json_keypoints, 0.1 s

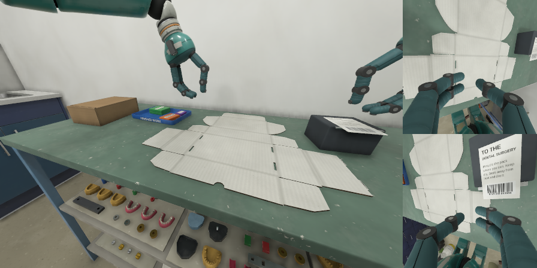R 579 -195 1010, 0 44 -90, 0 -90 -44, 19, tips 0 -19 145, 12 18 147, -12 18 147. L 579 188 1015, 1 -44 -90, 1 -90 44, 20, tips 0 19 145, 12 -18 146, -12 -18 146. Base. Head 20 26. Camera 195 32 1070, 85 31 -43, 35 -94 0
{"right": {"points": [579.1, -247.3, 1117.5, 578.7, -177.1, 1018.2, 578.7, -212.3, 1001.0], "thumb": [0.0, -18.5, 145.3], "index": [11.5, 17.8, 146.5], "middle": [-11.5, 17.8, 146.5]}, "left": {"points": [577.1, 241.5, 1123.1, 578.7, 170.7, 1024.2, 578.4, 206.3, 1006.7], "thumb": [0.0, 19.2, 145.3], "index": [11.5, -17.7, 146.3], "middle": [-11.5, -17.7, 146.3]}, "base": [0.0, 0.0, 0.000], "head": [0.353, 0.445]}

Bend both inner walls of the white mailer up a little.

{"right": {"points": [578.7, -247.6, 1117.4, 578.3, -177.5, 1018.1, 578.3, -212.5, 1001.0], "thumb": [0.0, -18.6, 145.4], "index": [11.5, 17.8, 147.0], "middle": [-11.5, 17.8, 147.0]}, "left": {"points": [576.7, 241.3, 1123.4, 578.3, 170.3, 1024.6, 578.0, 206.5, 1006.8], "thumb": [0.0, 19.7, 145.7], "index": [11.5, -18.0, 146.1], "middle": [-11.5, -18.0, 146.1]}, "base": [12.5, 28.6, -0.005]}
